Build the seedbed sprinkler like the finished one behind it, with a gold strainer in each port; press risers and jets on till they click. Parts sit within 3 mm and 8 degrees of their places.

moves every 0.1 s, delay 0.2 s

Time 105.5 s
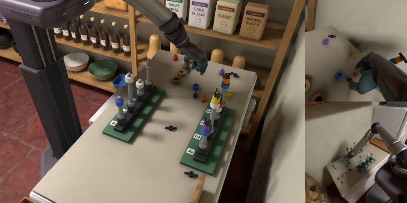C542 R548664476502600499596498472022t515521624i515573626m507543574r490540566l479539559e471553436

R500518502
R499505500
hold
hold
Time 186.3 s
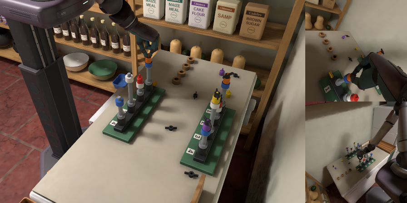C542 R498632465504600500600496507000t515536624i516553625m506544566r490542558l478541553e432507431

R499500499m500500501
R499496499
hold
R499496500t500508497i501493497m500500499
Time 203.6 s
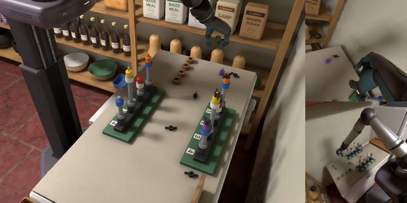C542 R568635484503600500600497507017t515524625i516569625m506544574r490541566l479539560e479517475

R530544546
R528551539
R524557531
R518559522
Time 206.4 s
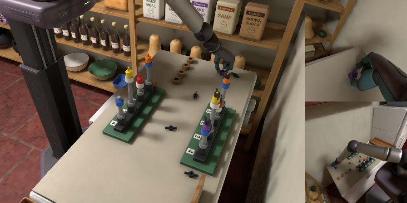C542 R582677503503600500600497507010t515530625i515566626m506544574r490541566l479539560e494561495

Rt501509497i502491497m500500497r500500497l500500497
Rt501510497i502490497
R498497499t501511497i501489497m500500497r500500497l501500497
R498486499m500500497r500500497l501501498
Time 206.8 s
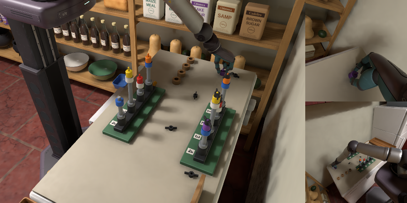C542 R582677503503600500600497507008t515531625i516564625m506544572r490541564l479539558e494561495

R497472498m500500497l501501498
R494454494m500500497r500500497l500500498
R488443488m500500497l500500498
R482439480m500500497r500501497l500500498
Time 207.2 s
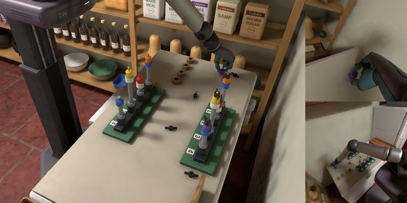C542 R582671502503600500600497507008t515531625i515564625m506544568r490541561l479540555e494554494

R476441472
R472447463m500500497r500501498l500501498
R469453457
R467458453m500501498r499501498
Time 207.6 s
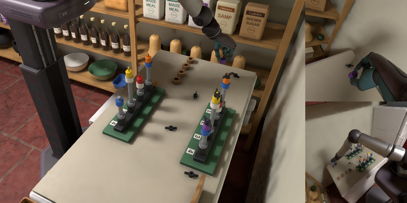C542 R577654496504600500600496507008t515531625i515564625m506544566r490541558l479540553e489534486

R467462450
R466466448500504500500
R465470446500508500500
R463473445500512500500
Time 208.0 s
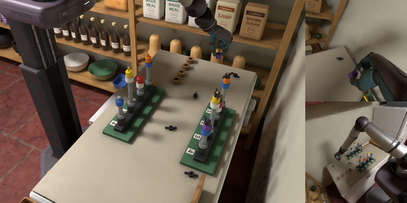C542 R567640481504600500600496506008t515531625i515564625m506545563r490542556l478541551e479520470

R461476445500514501500
R458478446501515501500
R456480447501515501500
R452482450500515500500
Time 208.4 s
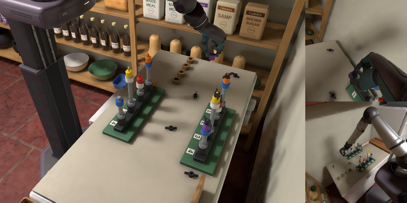C542 R553631461503600499600497491008t515531625i515564625m506545563r490542556l478541551e469510463

R449484453500514500500
R445486457500515500500
R442488460500515500500
R440490464500515500500
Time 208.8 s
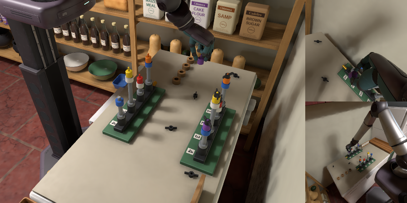C542 R540626447503600499597497477008t515531625i515564625m506545563r490542556l478541551e458502457

R437492467500514501500e462482486
R436494471500514501500e461484487
R434496474500514501500e461486488
R433499476500515500500
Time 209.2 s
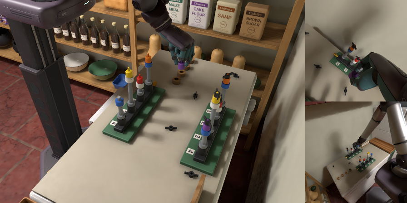C542 R521623435503600499592497461008t515531625i515564625m506545563r490542556l478541551e445496452

R432501477500515500500
R433503477500515500500
R434507477500515500500
R436514476500515500500
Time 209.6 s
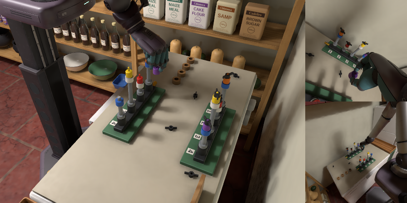C542 R496623426503600498583497444008t515531625i515564625m506545563r490542556l478541551e432493448

R441521476500514500500
R456530480500512501500
R472534487500510501500
R487527494
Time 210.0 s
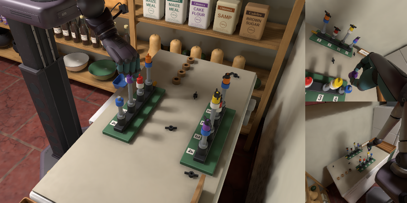C542 R477629418503600498573497432008t515531625i515564625m506545563r490542556l478541551e423496440

hold
hold
hold
hold
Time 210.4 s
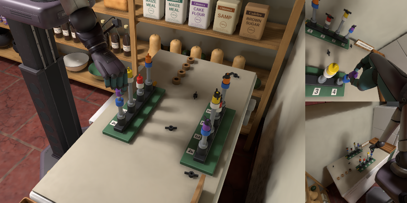C542 R474636416502600498569497428008t515531625i515564625m506545563r490542556l478541551e425501435

hold
hold
hold
R499500502
R500500502
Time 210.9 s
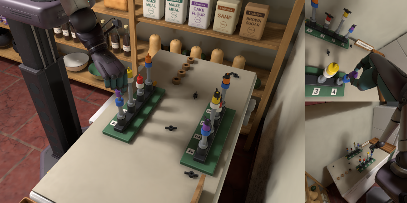C542 R474636416502600498569497428008t515531625i515564625m506545563r490542556l478541551e425501435

hold
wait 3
R498502501
R497505501
R497508501
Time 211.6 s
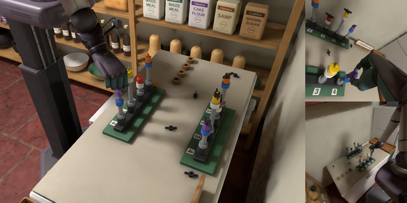C542 R474636416502600498569497428008t515531625i515564625m506545563r490542556l478541551e425501435

R497509501
R498509501
R499508501t500508498i501492498r500501500
R499506501t500503499i500497499
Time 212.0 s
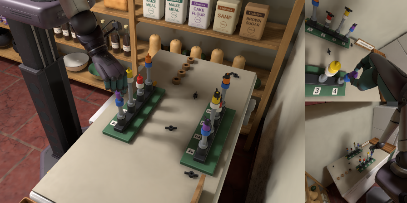C542 R474639417502600498569497428008t515531625i515564625m506545563r490542556l478541551e426504433

Rt500499500i500501500r500499500
Rt500497500i500503500r500499500
Rt500495500i500505500
hold
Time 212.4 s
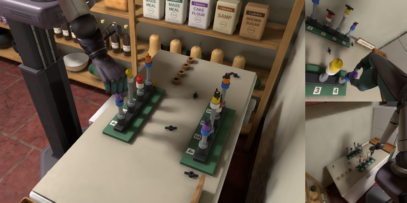C542 R474640417502600498569497428010t515530625i515566625m506545563r490542556l478541551e426505431

Rt500496500i500501500m500499503r500499502l500499502
Rm500499507r500499504l501497503
R499498500m500498507l500499505
R500491500r500500506
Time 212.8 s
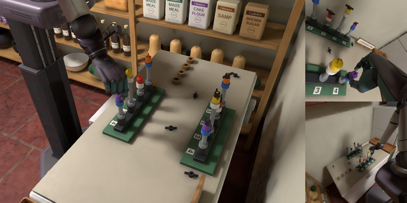C542 R474640417502600498569497428016t515525625i515569625m506544566r490541558l478540553e426505431

R501484499t500506500i500495500m500500505r500500506l500500505
R501485500
Ri500495500
Rt500505500i500495500
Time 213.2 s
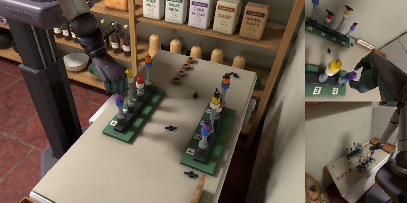C542 R474637416502600498569497428011t515529625i515566625m507543573r490540565l478539559e426502434

Rt500505500i500495500
Rt500505500i501495500
Rt500505500i501494500
Rt500505500i501495500
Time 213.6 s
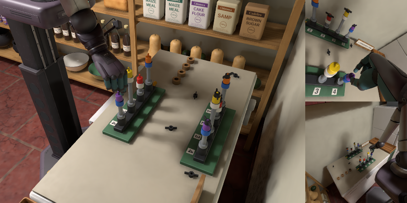C542 R474636416502600498569497428002t515534625i516560626m507543574r490540566l478539559e426501435

Rt500505500i500495500
Rt500505500i500494500
Rt500504498i500496498
Rt501508497i502492497m500500498r500500498l501501498
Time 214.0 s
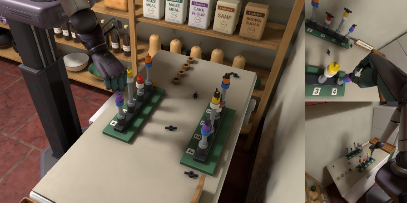C542 R474636416502600498569497428000t515538625i516556626m507543574r490540566l478539559e425501435

Rt501511496i502490496m500500497r500500497
R499500500m500500497l501501497
R499501500i501490496m500500497r500500497
R499503500m500500497r500500497l501500498
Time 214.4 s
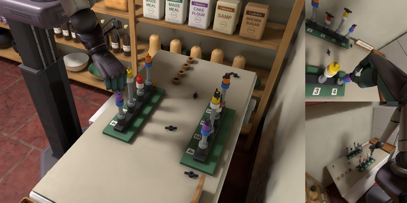C542 R474636416502600498569497428000t515539624i517555626m507543571r490540563l479540557e426501435

R499505501m500500497l500500498
R499509501m500500497r500500497l500500498
R499513501
R499515500m500500497r500501497l500501498e501516486
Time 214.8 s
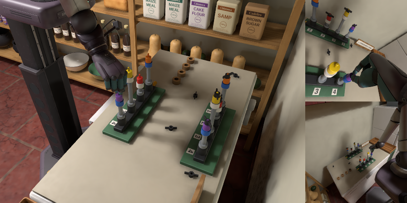C542 R474637416502600498569497428000t515539624i516554625m507544568r490540560l479540555e426502434

R499516500
R499517499t501508497i501494498m500501498l500501498
R499516499
R498510500m500500501r500501501l501500500
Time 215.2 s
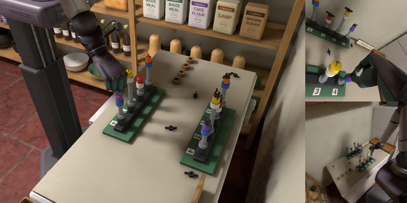C542 R474638416502600497569496428000t514538625i517553625m507544565r490541558l478541553e426504432

R498504500
R497499500
R497496500
R498495500
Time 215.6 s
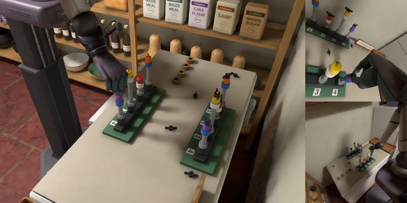C542 R475638416502600498569497428000t514537624i517552624m507544566r490542558l479541553e426503433

Rt500511497i501492497m500501499r500500499
hold
Ri501491497m500501498r499501498l500501499
R498498499
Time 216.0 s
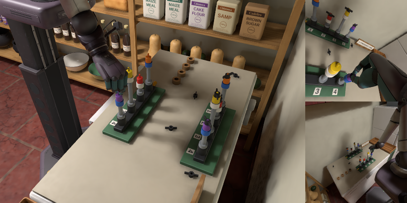C542 R474637417502600498569498428000t515538625i516553625m507545565r490542558l479541552e425503434

hold
Rt500505498i501495498
Rt500500499i500500499m500500501r501499501l500499501
Rt500498500i500502500
Rt500496500i500504500
Rt500495500i499506500m500500502r500500502l500500502
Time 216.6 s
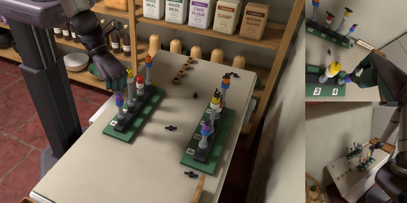C542 R474637417502600498569497428000t515537624i516554625m507545564r490542557l478541552e425502433

R499500500i499506500m500501503r499500503l501498503
Rt500498500m500499506r499500504l501498503
Rr500500504l500500502
R499493501t500494500i499507500m499499503r500500502l500500502
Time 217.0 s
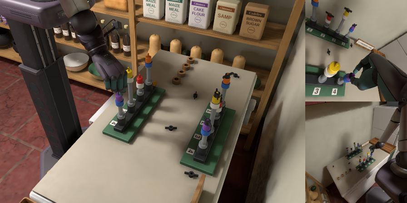C542 R474637416502600498569497428006t515532624i516561625m507545568r490542561l479539555e425502433

R500482501m499500502r500500502
R510475501m500500502r500500502l500500502
R529477501m500500502l500500502
R547488502r500499501
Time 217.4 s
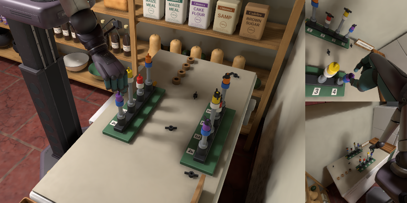C542 R475633416502600498569497428014t515527624i515567625m506544572r490542564l478540557e424499437

R559502501500501500500m500499501r500499501
R561516502500505500500m500499501l501500501
R559526501500511500500r500499501e565528512
R555533502499516499500
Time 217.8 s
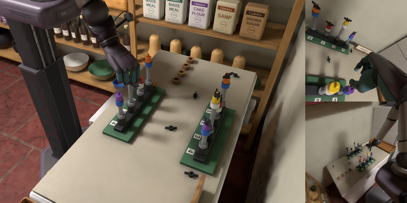C542 R489631416502600498569497428015t515526624i515568625m506544573r490541565l478540559e438499443

R550540502499519500500
R544546502499520500500
R538552501499520500500
R530556501499520500500
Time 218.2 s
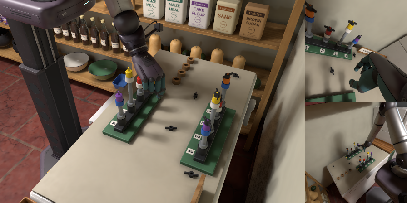C542 R507642416502600498556497417014t515526624i515568625m506543574r490540566l479540559e460511448

R522560501500520500500e540560504
R514558500500518500500
R507553500500515499500
R502539500499511499500
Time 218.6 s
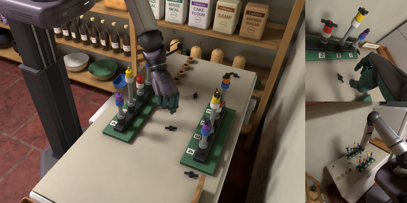C542 R517661417501600497536497407014t515526624i515568625m506543574r490540566l479540559e475530450

R500523501
R499509500
hold
R499499500500500500500
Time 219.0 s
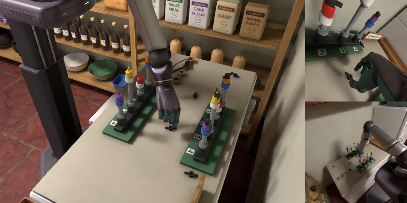C542 R519673417501600497524497403014t515526624i515568625m506543574r490540566l479540559e478540450

R499499500
R499499500
R499500500
R498505499
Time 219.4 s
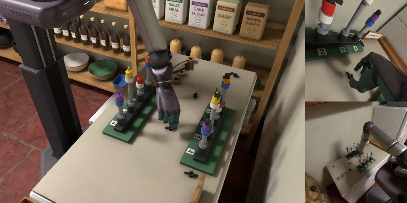C542 R519673417501600497524497403014t515526624i515568625m506543574r490540566l479540559e478540450

R498510498
R497514498
R498514499t500505500i500496500
R498511500
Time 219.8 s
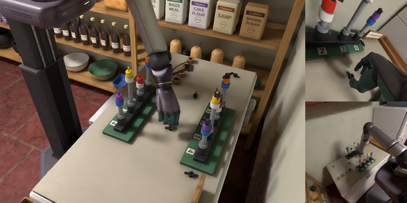C542 R519676416501600497524497403014t515526624i515568625m506543574r490540566l479540559e479542450

R499506500t500505500
R499503500t500504500i501496500
Rt500504500i501496500
Rt500504500i500496500
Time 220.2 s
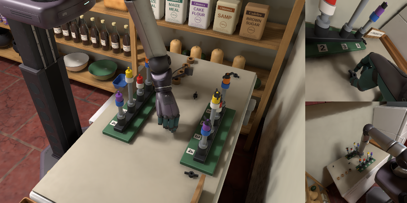C542 R518679416501600497524497403007t515531624i515564625m506543574r490540566l479540559e479545450

Rt500505500i500496500
Rt500503499i500498499
Rt501507498i501494498m500500499r500500498l500500499
Rt501510496i502491497m500500497r500500497l500500497
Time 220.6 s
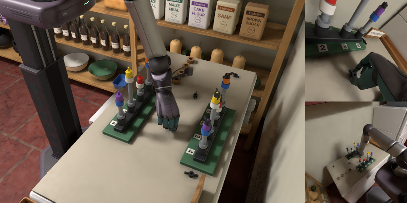C542 R518679416501600497524497403004t515533625i515561626m506543574r490540566l479540559e479545450

R499497500500499500500
R499486500500497500500t500510497i501491497m500500497r500500497
R498472501500493500500m500500497r500500497l501501498
R497459502500486500500m500500497l501501498
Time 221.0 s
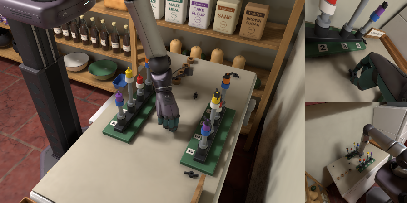C542 R518678416501600497525497403002t515535624i516561625m506543571r490540563l479540557e479544450

R494451505500481500500m500500497r500500497l501501498
R491448509500477500500t501510497m500500497l500500498
R488448513500475500500m500500497r500501497l500500498
R485450517501475500500
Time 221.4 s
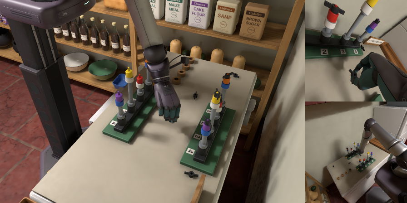C542 R517662418501600497545496411003t515534624i516560625m507544567r490540559l479541554e474530450

R482452519501475500500m500500497r500501498l500501498
R478455523501475500500
R475458526500475500500
R473462530500475500500m500501499r499501499
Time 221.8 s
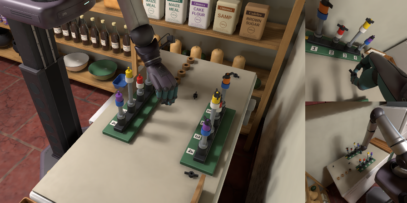C542 R511646424502600498568497427003t515534624i516560625m507544564r490541557l478541552e462514447

R471465532500475500500e451469489
R469470535501475500500e450474488
R467475536501474500500r500502499l500500499e451479487
R465483539501474500500
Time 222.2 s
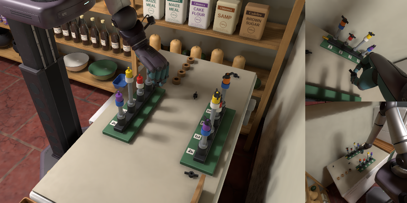C542 R502635435502600498586497449003t515534624i516560625m507545563r490542556l478542552e447503445

R465491538500475500500
R471506532501478499500
R480518523501482499500
R489519513501488500500
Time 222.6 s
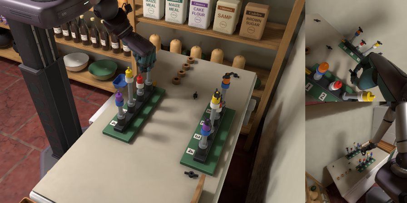C542 R492633446503600499597497474003t515534624i516560625m507545563r490543556l478542551e435500440

hold
hold
hold
R498500501
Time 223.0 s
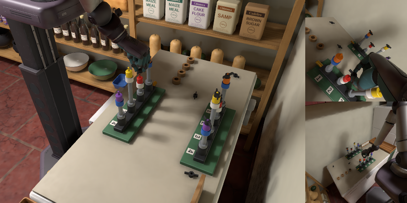C542 R490637448503600499598497482003t515534624i516560625m507545563r490543556l478542551e433505435

hold
R498502501
R498505501
R497508501
R498509501
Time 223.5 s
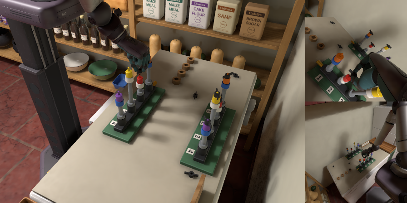C542 R490638449503600499598497482003t515534624i516560625m507545563r490543556l478542551e434505434

R498511500
R499513501
R499512501t501505499i501495499
R499508501t500499500i500499500
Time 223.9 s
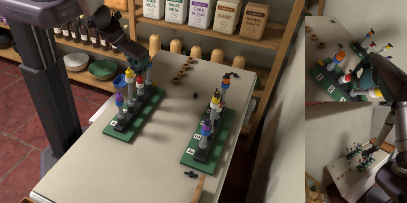C542 R489642449503600499598497482003t515534624i516560625m507545563r490543556l478542551e435509432

Rt500498500i500502500
Rt500496500i500504500
Rt500496500i500505500
Rt500496500i500503500m500500501
